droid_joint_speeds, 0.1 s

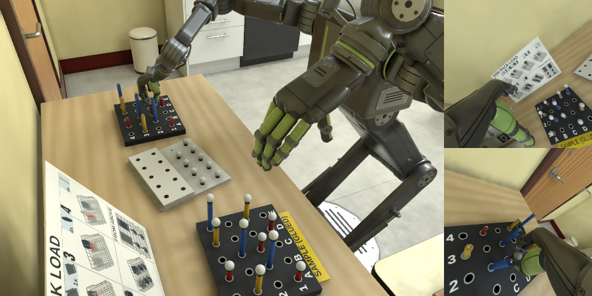R joints 99 46 -115 91 -122 76 -78, 569 -333 68, -1 0 -100, 65 -76 -1, 5, tips 15 37 124, 24 56 125, 6 56 125, -10 43 57, -22 42 52. L joints 104 67 -64 97 -98 96 -152, 477 369 360, 0 0 -100, -100 0 0, 96, tips 15 12 123, 21 -106 124, 4 -106 125, -13 -107 122, -28 -104 102. Torso joints 372. Base. Camera 737 717 678, -30 -73 -61, -93 38 0

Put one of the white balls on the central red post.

[-0.02, 0.00, 0.00, -0.02, -0.02, -0.03, 0.00, 1.00, 0.000, 0.000, 0.000, 0.000, 0.000, 0.000, 0.000, 0.000, 0.000, 0.000, 0.000, 0.000, 0.000, 0.000, 0.000, 0.00, 0.00, 0.00, 0.00, 0.00, 0.00, 0.00, 0.00, 0.000, 0.000, 0.000, 0.000, 0.000, 0.000, 0.000, 0.000, 0.000, 0.000, 0.000, 0.000, 0.000, 0.000, 0.000, 0.000, 0.000, 0.000, 0.00]
